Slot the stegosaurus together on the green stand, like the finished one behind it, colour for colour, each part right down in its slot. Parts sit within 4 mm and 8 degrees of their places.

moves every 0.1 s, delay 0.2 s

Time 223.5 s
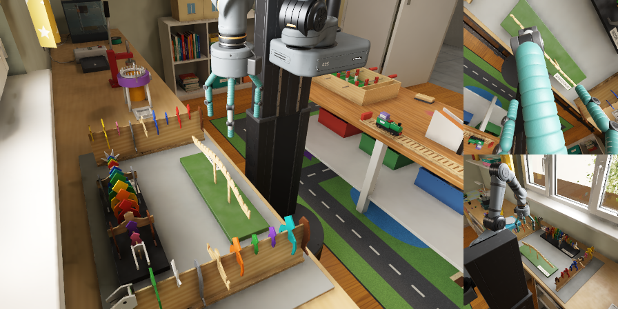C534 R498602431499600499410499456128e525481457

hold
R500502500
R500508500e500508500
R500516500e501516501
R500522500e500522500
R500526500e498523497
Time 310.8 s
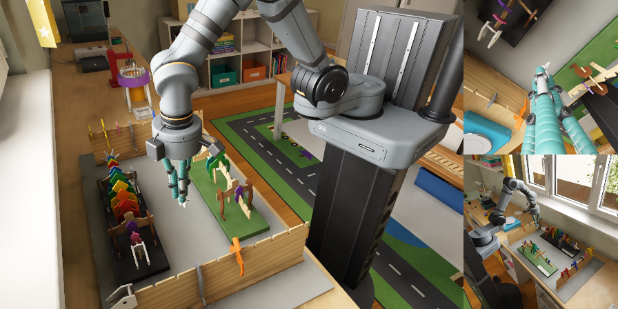C534 R467627394493600504459494591009e512514407

R499500560501483499500
R499500560501482500500
R499500560501481500500
R499500560501482499500
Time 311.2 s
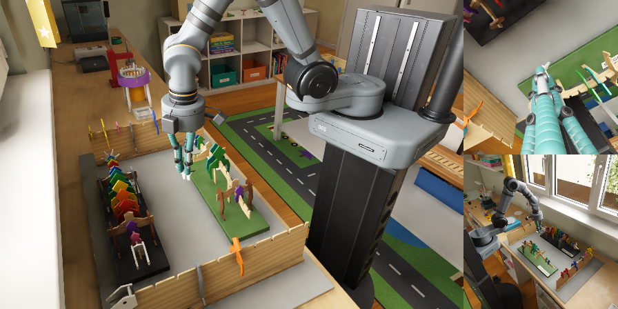C534 R467627420492600502437494577009e511510424

R499500559500482499500
R499500559500482500500
R499500559501482500500
R499500560501482500500
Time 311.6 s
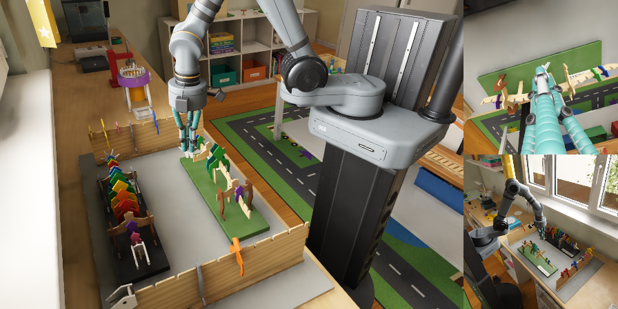C534 R466627446492600500418494557009e510509443

R498500560500482500500
R498501560500481500500
R499502559501482500500
R499508555501483501500
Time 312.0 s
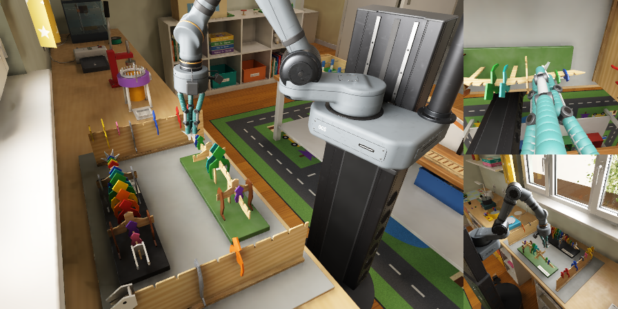C534 R466627472492600498406493533009e510509461

R499514549501485501500
R499516533500490500500
R499513517500494500500
R499507505
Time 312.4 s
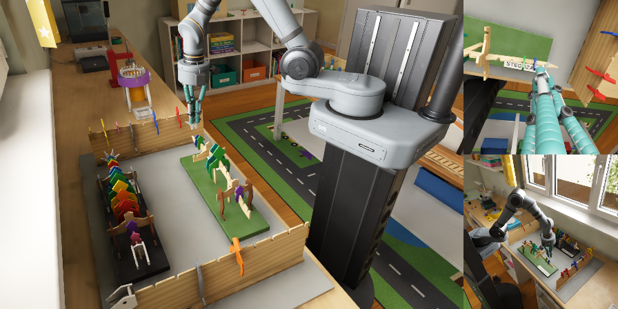C534 R465631495493600497401493510009e508514479

hold
hold
hold
R500507501
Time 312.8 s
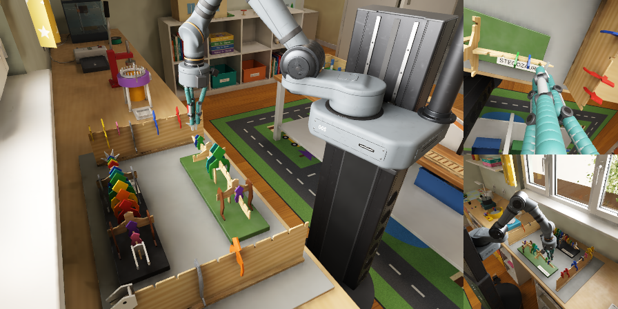C534 R465634497493600497400493507009e506517483

R500515500
R500518500
R500516500
R501514500
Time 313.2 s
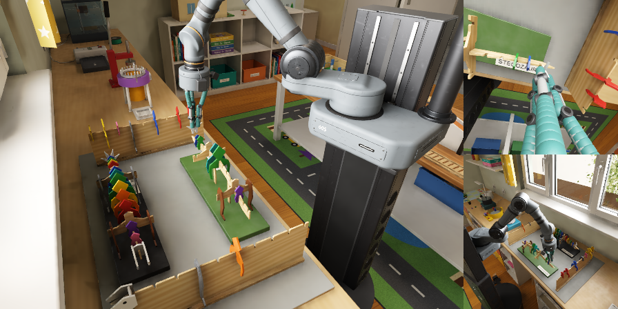C534 R465638498493600497400493507009e504518484

R501513500
R500514500
R500514500
R500512500
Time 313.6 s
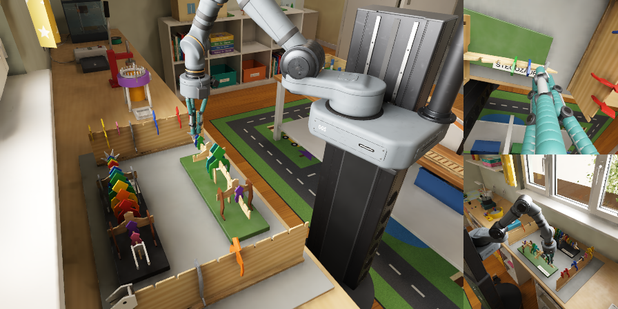C534 R465645498493600497400493507009e501522485

R500508500
R500504500
hold
hold
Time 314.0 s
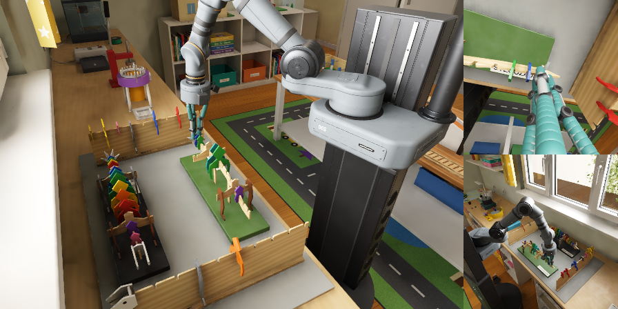C534 R465649498493600497400493507009e498525486

R500501500500500500515
hold
hold
hold
hold
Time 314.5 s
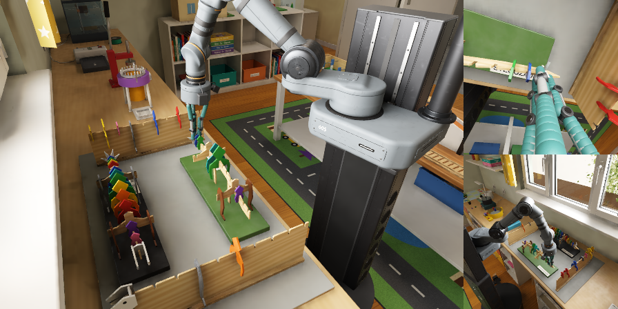C534 R465649498493600497401493507013e498525487

hold
R500495500
R500485500
R500471500
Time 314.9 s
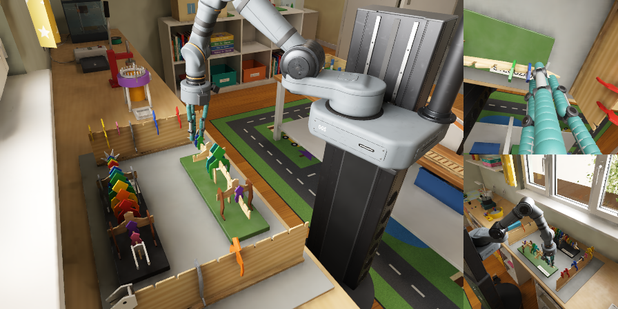C534 R465649498493600497400493507024e498525487

R500455501500501499500
R499455505500506499500
R497467511500514499500
R494482517500521499500
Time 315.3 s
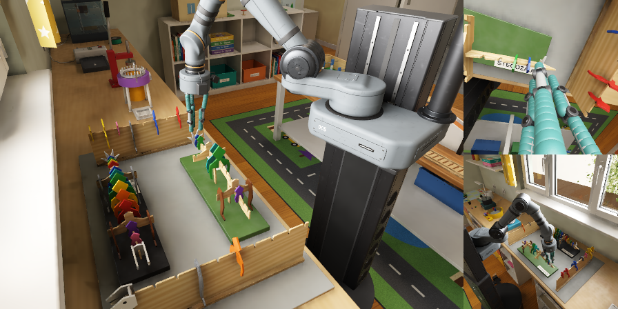C534 R465637498493600497401493507024e505518484

R493494521500526498500
R493499523500529498500
R493500523500530499500
R493500524501530499500
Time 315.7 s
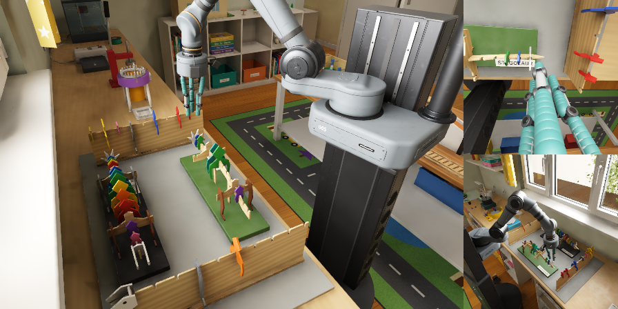C534 R463628504494600499407495535024e508516484

R493501524500530499500
R493500523500529499500
R493500523500529499500
R493500523500530499500
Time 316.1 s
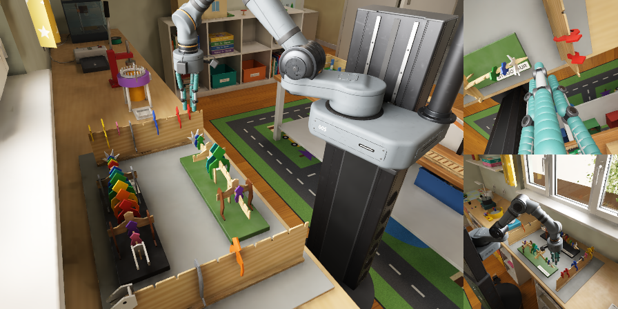C534 R460628515496600501432497573024e504520488

R493500523500530499500
R493502523499529499500
R493506523499528499500
R495515520500524500500
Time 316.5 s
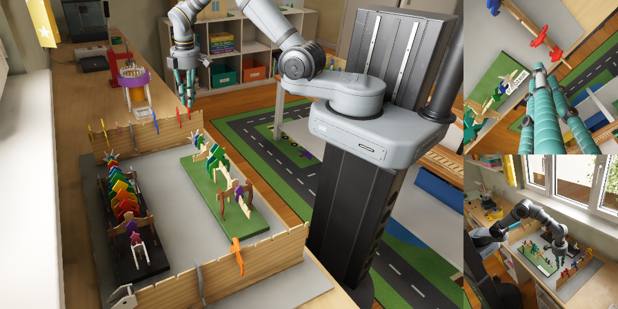C534 R458627525498600501470498595024e501526493

R496525512500516500500
R497527506500508500500
R499520502
R500510501
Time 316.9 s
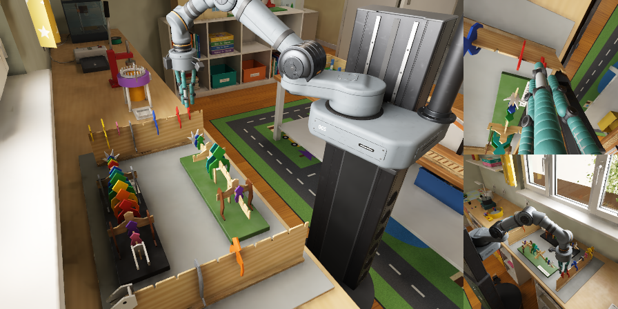C534 R455634533500600500504500600024e498535500

hold
hold
hold
R500500499500500500476
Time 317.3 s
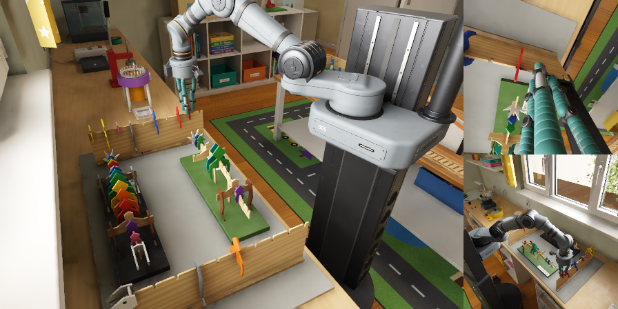C534 R455639533500600500507500600024e496538501

hold
hold
hold
hold
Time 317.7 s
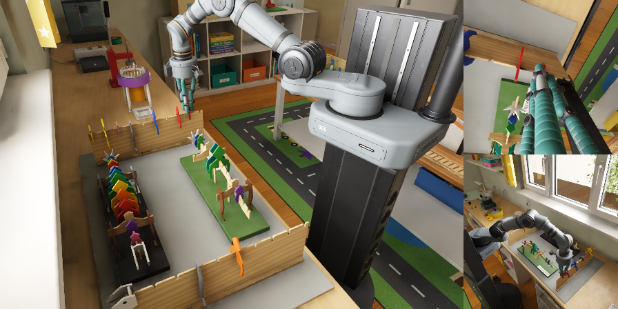C534 R455639533500600500507500600015e496538501

hold
hold
hold
R500497500
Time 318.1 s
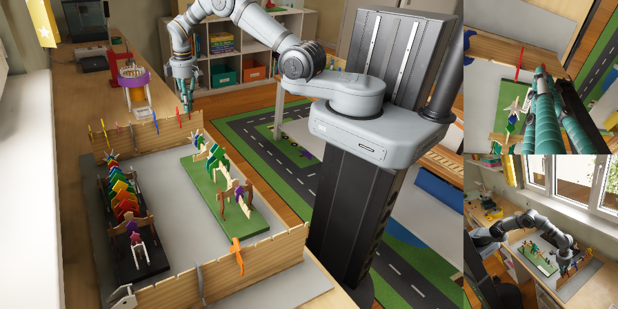C534 R455639533500600500506500600009e496538501

R500492500
R500482500
R500471500
R502469495500497500500
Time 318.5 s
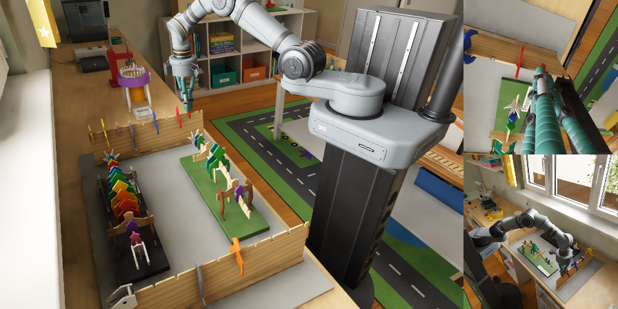C534 R455637533500600500506500600008e497537500

R505476486500490500500
R509487475500482500500
R512494465500474500500
R515498460500470499500
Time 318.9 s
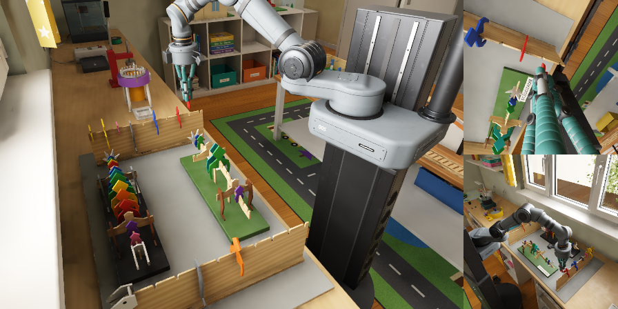C534 R457626529499600500496499600008e500530497

R516500458500468499500
R515501457499468499500
R515500457499468499500
R516500458500468499500
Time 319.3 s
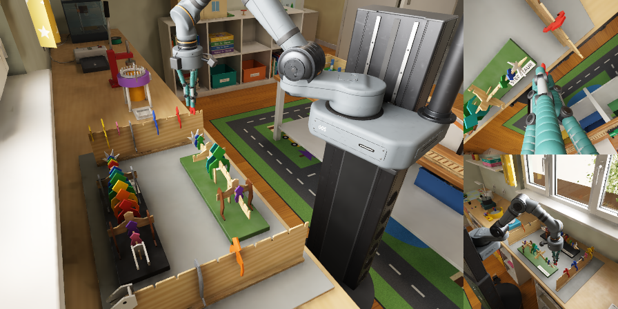C534 R462625514499600501458499591008e505519486

R516500458500469499500
R516500457499469499500
R516500457499468499500
R515500459499469499500
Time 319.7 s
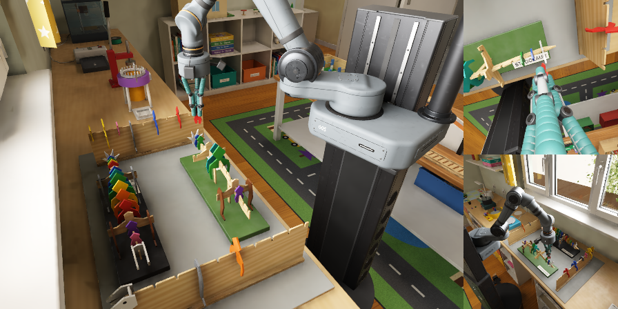C534 R469625493499600501417499556008e509512475

R514500462500472499500
R511501471500478499500
R506501483499487499500
R502501493499494500500
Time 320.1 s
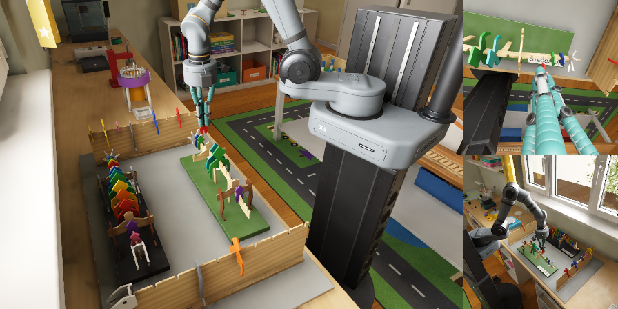C534 R476625476499600501401499515008e514508465

hold
R500500500
hold
hold
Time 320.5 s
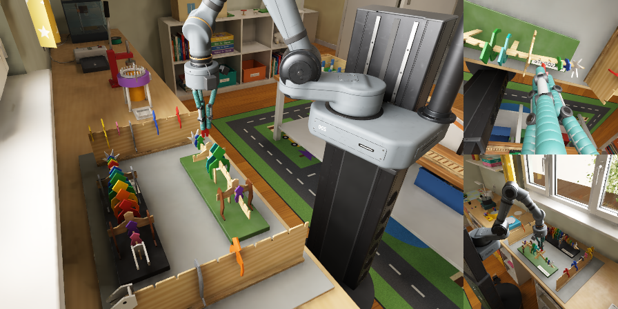C534 R477625473499600500400499506008e515507463

R500509501
R501519500500501499500
R501522500
R500519500
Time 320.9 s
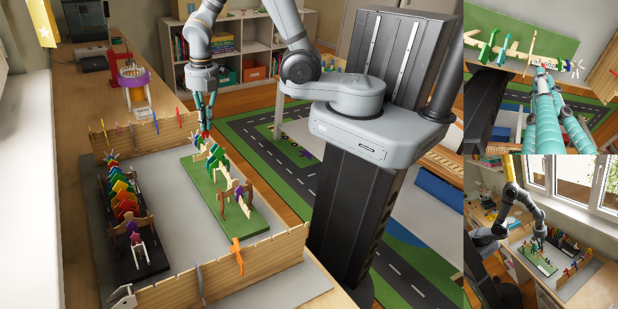C534 R477628473500600500400500507008e514508463

R500516500
R500514500
R500514500
R500514500
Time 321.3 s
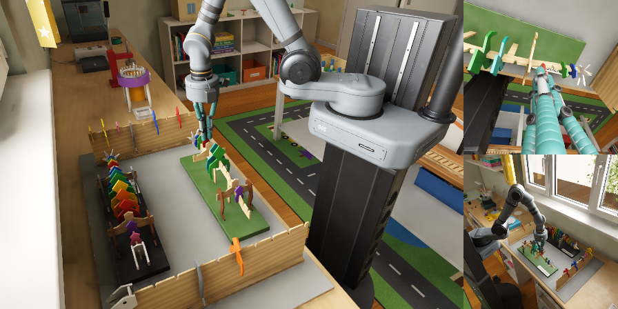C534 R477636473501600500400501507008e507512465

R500512500
R500508500
R500504500
hold
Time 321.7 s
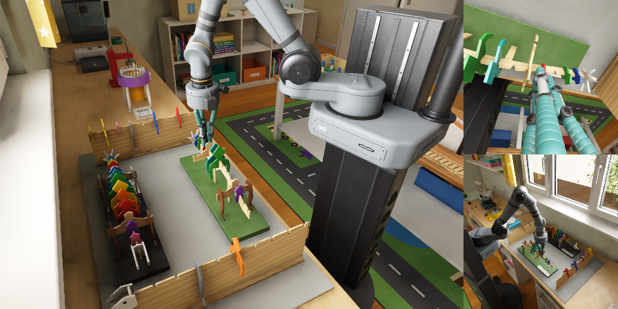C534 R477642473501600500400500508008e502515466

hold
R500500500500500500516
hold
hold
hold
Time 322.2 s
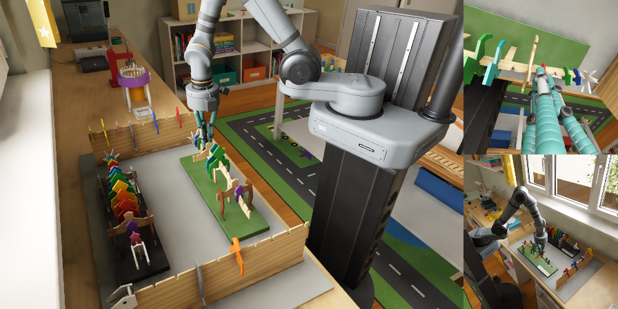C534 R477642473500600500400500507009e502515466

hold
hold
R500499500
R500490500
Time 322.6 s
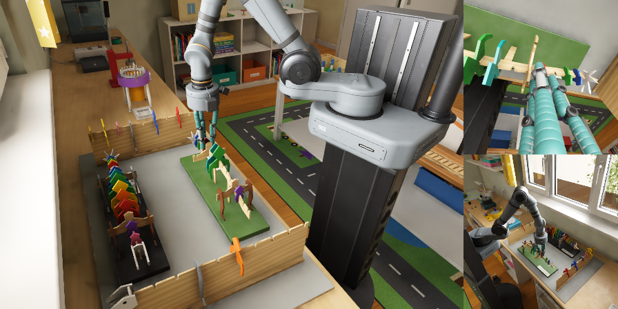C534 R477642473500600500400500507024e502515466

R500480500
R498469503500501500500
R495465509500503500500
R486476524500506500500
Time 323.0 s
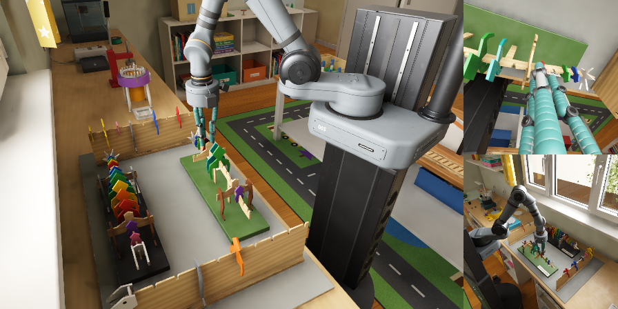C534 R477638473500600500400500507024e505513465

R478490540500510500500
R473499550500513500500
R470500554500515500500
R470500554500515500500
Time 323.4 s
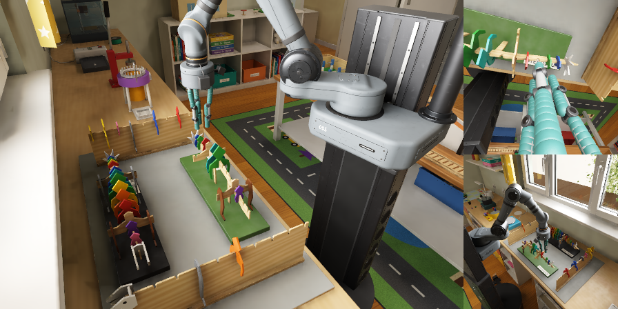C534 R471627483500600501401500516024e510511469

R470500554500514501500
R470501555501514501500
R470501554501514501500
R473504548501513501500
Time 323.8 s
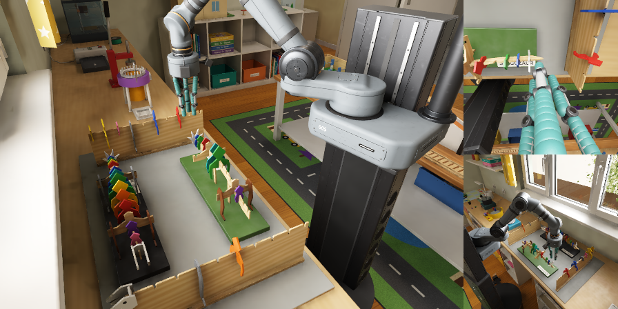C534 R459627506501600500407501537024e502521484

R478509538501510502500
R486519523501506502500
R493527510
R497524503
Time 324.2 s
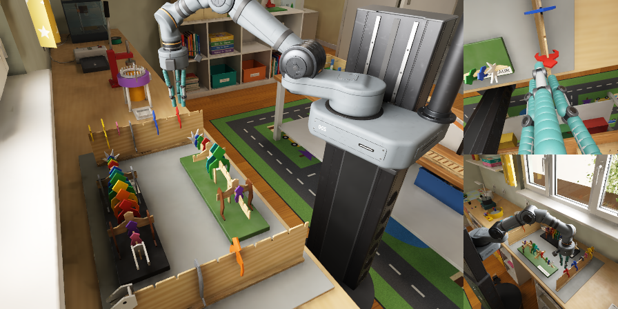C534 R448629526501600499416501554024e494536497

R498515500
hold
hold
R500500500
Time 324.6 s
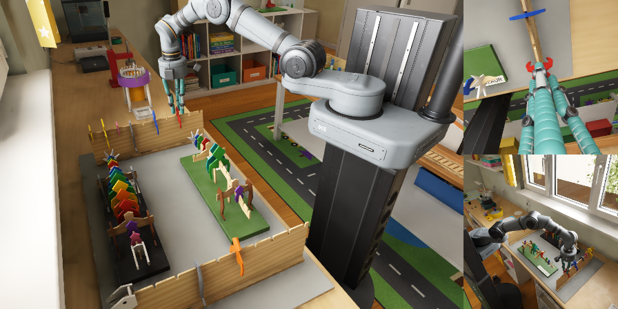C534 R446639529500600500417500556024e492542499

hold
R500500500500500500476
hold
hold
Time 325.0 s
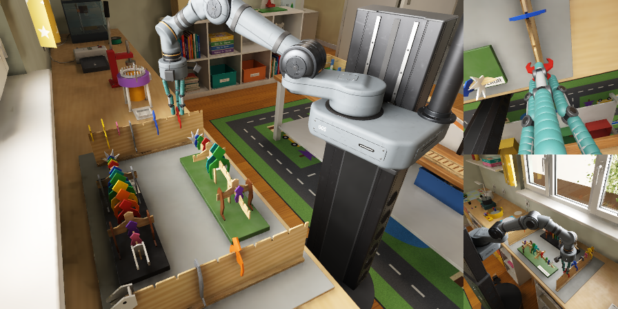C534 R446639529500600500417499555024e492542499

hold
hold
hold
hold
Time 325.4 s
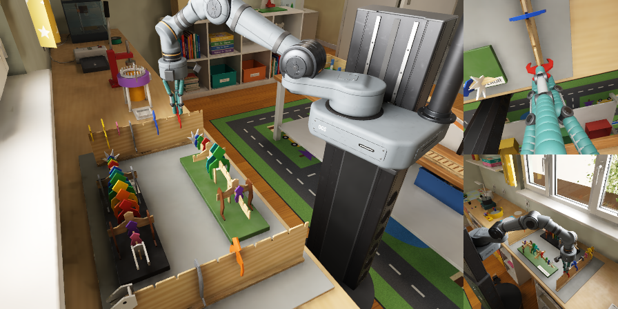C534 R446639529500600500417499556010e492542499

hold
hold
R500494500
R500487500
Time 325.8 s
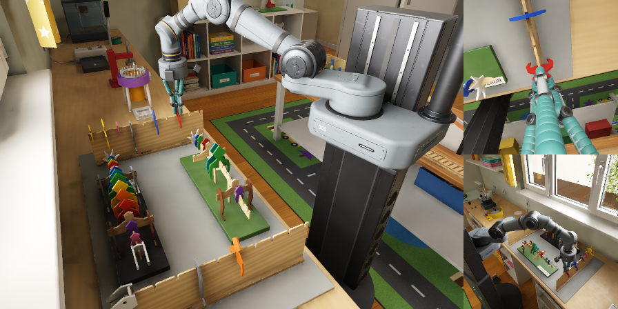C534 R446639529500600500417499556009e492542499

R500474499
R501463497
R507456487500495499500
R513456475500488499500
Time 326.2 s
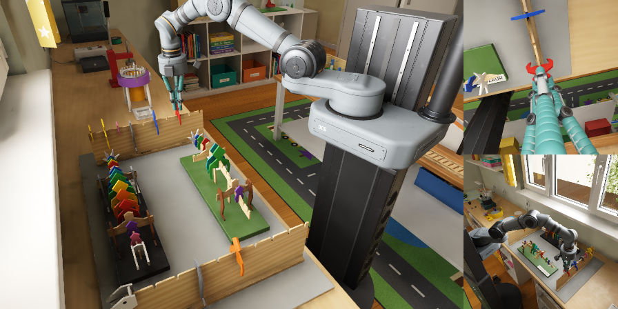C534 R446633529499600501417499555008e493539498

R521458460499482499500
R527464449499477499500
R530476444499474499500
R530488442499473498500
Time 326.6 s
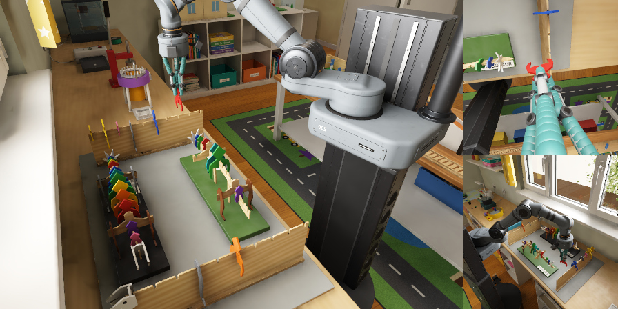C534 R451615519499600501409499542008e501524490

R530496443499474498500e528476470
R529500443499474499500
R530501444499474499500
R530501443499473499500
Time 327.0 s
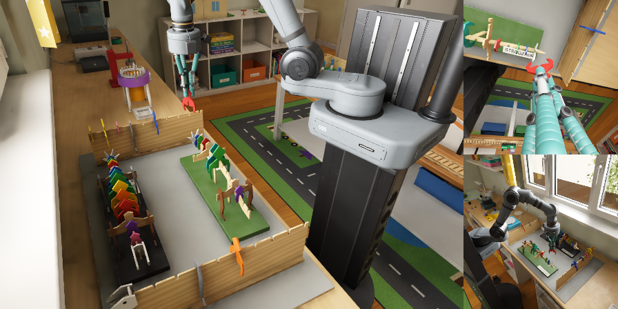C534 R464607494499600501400499504008e514509474

R530500443500473499500
R530500443500474499500
R530500444499474499500
R529502444499474499500
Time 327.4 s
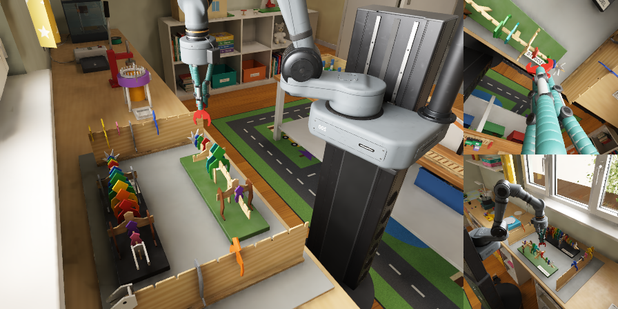C534 R476608470499600501406499465008e527503462

R529508444499474499500
R528516446499475499500
R523527456499480499500
R516534469499485499500
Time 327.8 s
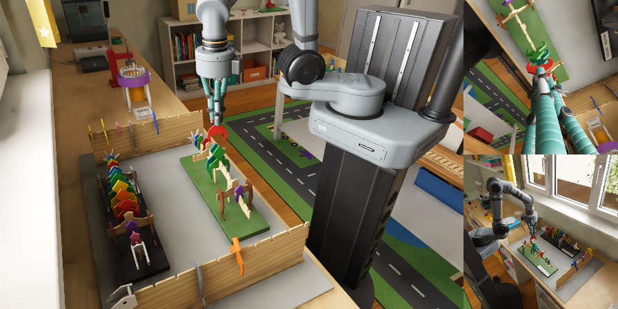C534 R489609446499600501426499432008e537501453

R508529484499492499500
R503519495
R501508500
R500502500
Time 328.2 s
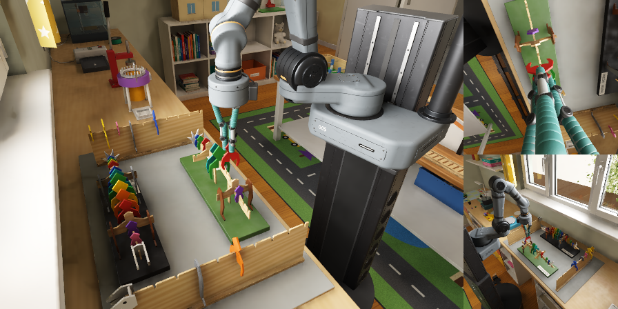C534 R496621431500600500444500417008e531501444

R499500500
hold
hold
hold
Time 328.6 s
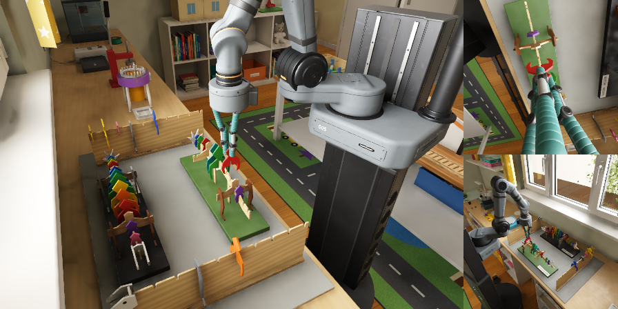C534 R496623431500600500444500417008e529502444

R500512500e487504500
R499523500e475509498
R499527500e474511496
R500523500e478511496
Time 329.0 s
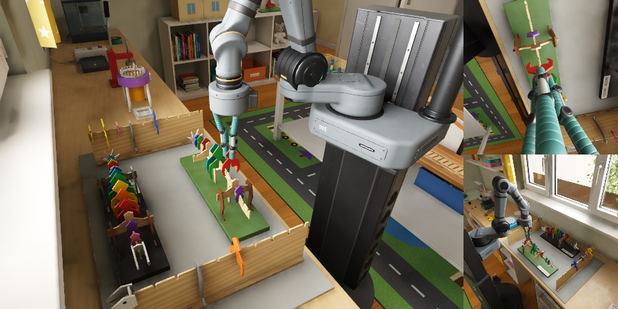C534 R497627431500600500444500417008e527503443

R501518500e483510496
R500515500e486509496
R500514500e488509496
R499513500e490510498
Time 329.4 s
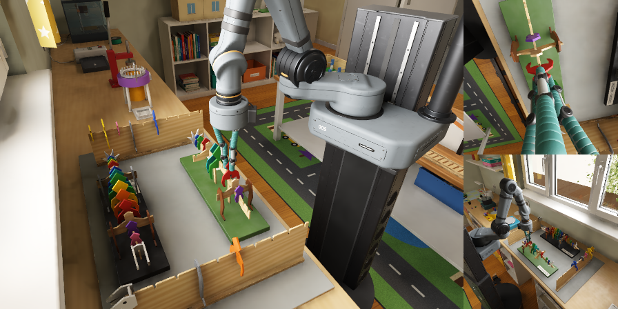C534 R496636431500600500444500417008e517507441

R500511500e492509498
R500509500e494507498
hold
hold
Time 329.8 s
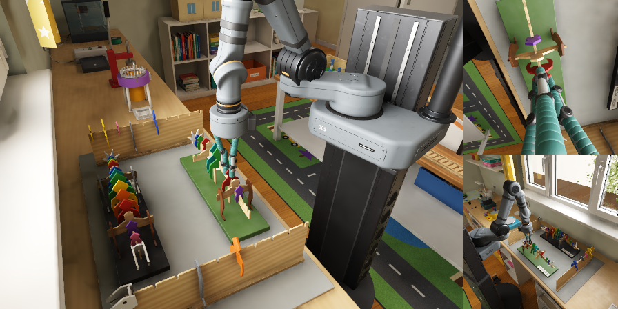C534 R496642431500600500444500417008e512511440

R500501500500499500512
hold
hold
hold
